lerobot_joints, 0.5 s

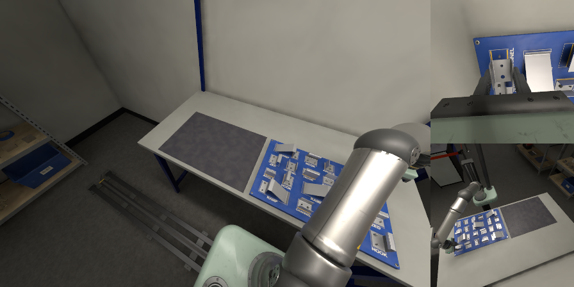R joints 6 56 -44 68 38 70 39, 603 -317 72, -1 0 -100, -100 -1 1, 39. Torso joints 507. Base. Camera 0 186 661, 56 30 -77, 47 -88 0
{"j1.pos": 6.5, "j2.pos": 56.2, "j3.pos": -44.4, "j4.pos": 68.4, "j5.pos": 38.0, "j6.pos": 70.1, "j7.pos": 39.4, "grip.pos": 35, "t1.pos": 506.7, "forward.pos": 0.0, "left.pos": 0.0, "turn_left.pos": 0.0}

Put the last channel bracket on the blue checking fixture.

{"j1.pos": 7.7, "j2.pos": 57.9, "j3.pos": -43.6, "j4.pos": 67.5, "j5.pos": 39.0, "j6.pos": 68.6, "j7.pos": 39.6, "grip.pos": 26, "t1.pos": 506.8, "forward.pos": 0.1, "left.pos": 0.2, "turn_left.pos": 0.0}
